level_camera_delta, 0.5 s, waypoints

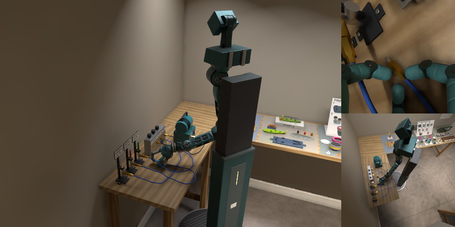R -89 1078 1510, -63 77 -1, 77 63 1, 22, tips 0 -19 136, 17 10 137, -17 10 137. Base. Camera 1930, 0 43 90, 100 -1 0

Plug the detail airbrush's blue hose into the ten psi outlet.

R498505500500500500491t500504500i495498500m505497499 B500500500
